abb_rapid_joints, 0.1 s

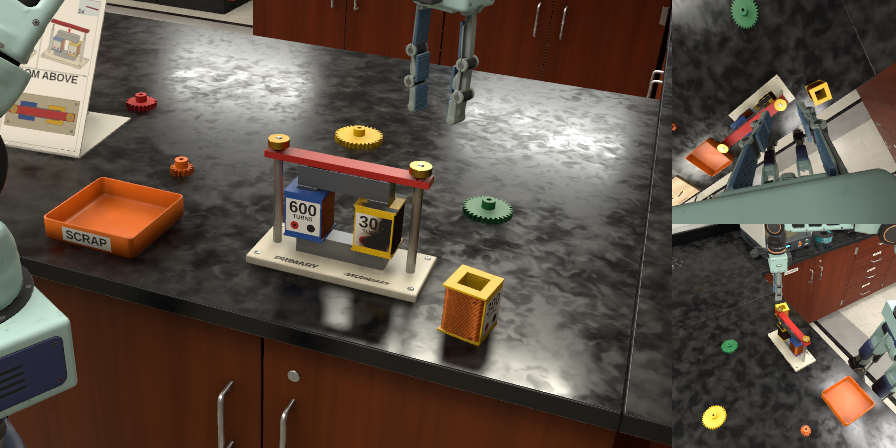R joints -9 38 -30 67 18 79 156, 611 -86 266, 0 -1 -100, 8 -100 1, 46. Torso joints 441. Base. Camera -178 -747 649, 60 64 -48, 74 -67 5
MoveAbsJ [-9.1,38.4,-30.5,66.9,18.1,79.1,156.2], vmax, fine, tool0;
g_MoveTo 46.4;
Set_torso [440.7];
Set_base [0.0,0.0,0.0];

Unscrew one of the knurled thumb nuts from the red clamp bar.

MoveAbsJ [-9.4,38.5,-30.4,68.3,18.2,77.7,156.1], vmax, fine, tool0;
Set_base [-0.1,0.0,0.0];
